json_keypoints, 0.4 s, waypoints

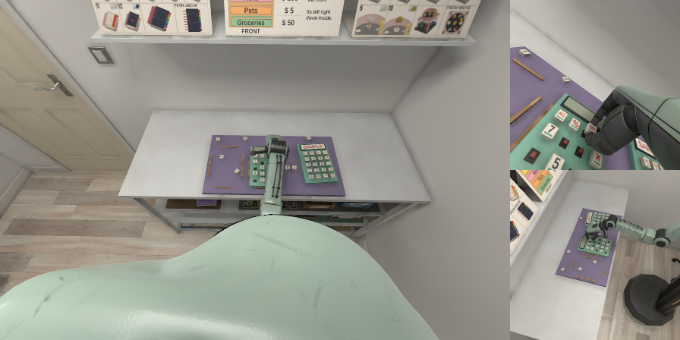R 710 143 920, 8 2 -100, 96 26 8, 7, tips 20 38 148, 21 74 150, 8 54 76, -13 51 67. Base. Camera 95 22 1754, 50 16 -85, 31 -95 0
{"arm": {"points": [699.9, 140.1, 1039.4, 696.7, 139.4, 918.7, 722.3, 146.2, 920.9], "thumb": [19.5, 38.2, 148.2], "index": [20.9, 73.8, 150.1], "middle": [8.2, 54.0, 75.6], "ring": [-13.5, 51.3, 67.2]}, "base": [0.0, 0.0, 0.000]}

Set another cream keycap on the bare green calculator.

{"arm": {"points": [699.3, 140.0, 1025.8, 700.4, 140.4, 905.4, 719.6, 145.6, 907.2], "thumb": [20.9, 50.3, 144.8], "index": [23.0, 61.5, 146.5], "middle": [8.1, 53.6, 76.3], "ring": [-13.5, 51.1, 67.7]}}
